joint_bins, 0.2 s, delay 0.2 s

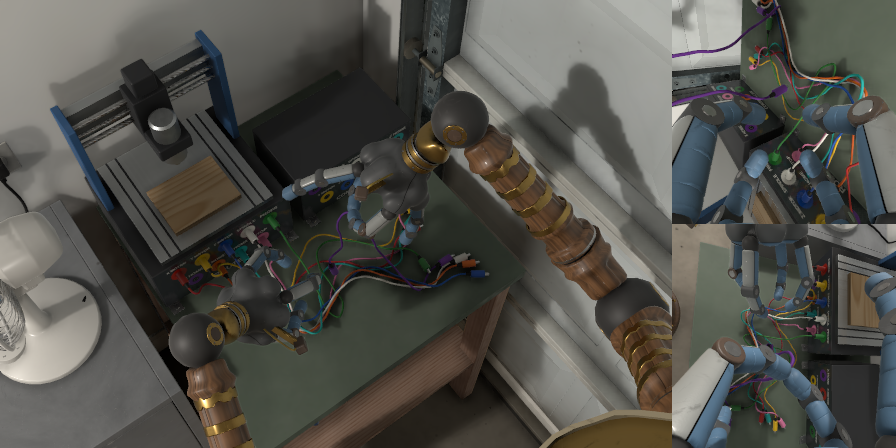R joints 49 45 -51 107 65 -100 70, 724 -225 1135, 27 50 -82, 80 -59 -9, 0, tips 0 -4 162, 115 0 177, 0 13 161, -116 0 177. L joints -10 23 -5 93 41 -83 -4, 743 -105 987, 26 -72 -64, -82 20 -54, 62, tips 0 41 179, 40 0 179, 0 -40 179, -40 0 179. Torso joints 451. Base. Camera 157 167 2301, 42 -27 -87, -58 -81 -3

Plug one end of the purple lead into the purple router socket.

128 128 128 128 128 128 128 0 128 128 128 128 128 128 128 128 128 128 128 128 128 128 128 128 128 128 128 81 128 128 128 128 128 128 128 128 128 128 128 128 128 128 128 128
